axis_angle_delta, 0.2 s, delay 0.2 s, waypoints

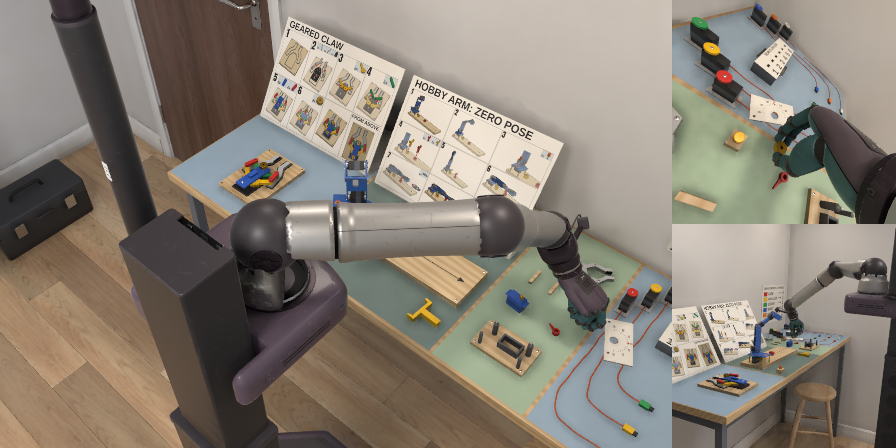R 591 -356 41, 0 0 -100, -1 -100 0, 14, tips 15 31 124, 24 59 125, 6 61 125, -10 43 56, -22 41 51. Base. Camera -390 -588 1248, 50 49 -72, 67 -74 -3

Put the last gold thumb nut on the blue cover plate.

position: -0.2 0.2 2.2; rotation: 0.00 -0.24 -0.97 0.5; gripper: 0.1; thumb: 0.1 1.1 -0.3; index: -0.1 -0.5 -0.2; middle: 0.0 -0.5 -0.2; ring: 0.0 0.1 0.0; little: 0.0 0.0 0.0
base: 0.0 0.0 0.0
